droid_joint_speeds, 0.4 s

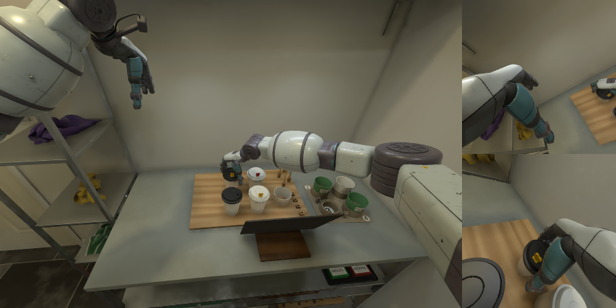R joints 87 35 -96 78 71 -38 18, 827 -98 115, -1 1 -100, 84 55 0, 106, tips 21 -6 153, 34 121 155, 9 121 155. L joints 90 39 -47 100 56 -103 43, 743 196 561, 0 0 -100, -100 0 0, 119, tips 22 14 152, 30 -130 154, 6 -130 154. Torso joints 552. Base. Camera 138 -10 748, 81 -10 -58, -12 -99 0

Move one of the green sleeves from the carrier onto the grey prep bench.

[0.16, 0.12, 0.01, 0.19, 0.07, -0.14, 0.05, 0.11, 0.000, 0.000, 0.000, 0.000, 0.000, 0.000, 0.000, 0.000, 0.000, 0.00, 0.00, 0.00, 0.00, 0.00, 0.00, 0.00, 0.00, 0.000, 0.000, 0.000, 0.000, 0.000, 0.000, 0.000, 0.000, 0.000, 0.000, 0.000, 0.000, 0.000]
